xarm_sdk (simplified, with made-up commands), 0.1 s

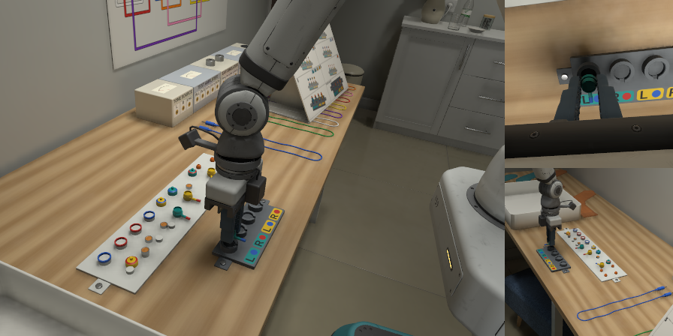R 508 143 48, 0 0 -100, -10 -99 0, 18. Base. Camera 375 597 464, 20 -83 -52, -95 -29 10
arm.set_servo_cartesian([508.5, 142.8, 47.9, -179.8, -0.1, -5.8])
arm.set_gripper_position(140)
base.move(0.0, 0.0, 0.0)

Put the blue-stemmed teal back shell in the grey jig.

arm.set_servo_cartesian([508.7, 142.9, 37.6, -180.1, 0.3, -5.8])
arm.set_gripper_position(120)
base.move(0.2, 0.0, 0.0)
